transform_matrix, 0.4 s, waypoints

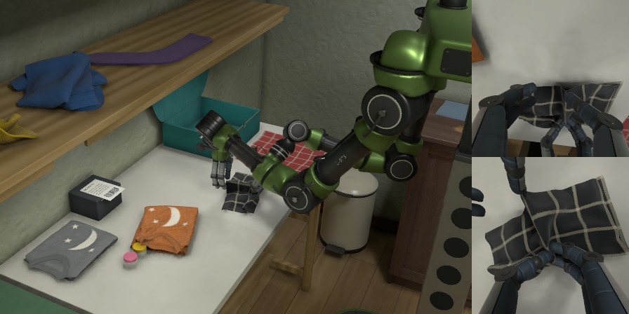R 518 -2 22, 39 9 -91, -3 -99 -11, 0, tips 0 -5 141, 12 6 144, -12 7 144. L 604 52 62, -7 -2 -100, 14 -99 1, 43, tips 0 30 146, 12 -30 147, -12 -29 147. Base. Camera -133 1438 1040, 39 -78 -49, -89 -46 3
right matrix: 0.918 -0.033 0.395 0.518 -0.073 -0.994 0.086 -0.002 0.389 -0.108 -0.915 0.022; gripper: 0.000; thumb: 0.000 -0.005 0.141; index: 0.012 0.006 0.144; middle: -0.012 0.007 0.144
left matrix: 0.988 0.136 -0.069 0.604 0.135 -0.991 -0.018 0.052 -0.070 0.008 -0.997 0.062; gripper: 0.043; thumb: 0.000 0.030 0.146; index: 0.012 -0.030 0.147; middle: -0.012 -0.029 0.147
base: 0.000 0.000 0.000

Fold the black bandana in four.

right matrix: 0.916 -0.034 0.399 0.518 -0.073 -0.994 0.085 -0.002 0.394 -0.107 -0.913 0.022; thumb: 0.000 0.008 0.135; index: 0.012 -0.005 0.139; middle: -0.012 -0.005 0.139
left matrix: 0.988 0.136 -0.070 0.600 0.135 -0.991 -0.017 0.023 -0.071 0.008 -0.997 0.060; thumb: 0.000 0.031 0.146; index: 0.012 -0.029 0.147
